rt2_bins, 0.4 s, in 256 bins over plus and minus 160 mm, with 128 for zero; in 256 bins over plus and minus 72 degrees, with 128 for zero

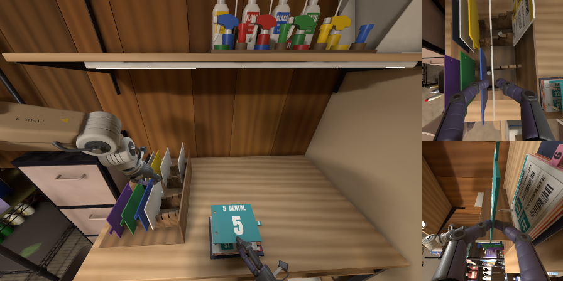R 332 -108 931, 87 49 0, -1 1 -100, 0, tips 0 -7 144, 0 7 146. L 491 227 1068, 38 0 -93, 1 -100 0, 11, tips 0 14 146, 0 -14 146. Base. Head -2 32. Camera 104 -2 1503, 85 -3 -53, -3 -100 0

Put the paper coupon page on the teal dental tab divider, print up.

0 128 127 122 127 127 128 255 128 128 128 128 128 128 129 127 128 128 128 128 232 128 128 128 128 128 128 128 128 128 128 128
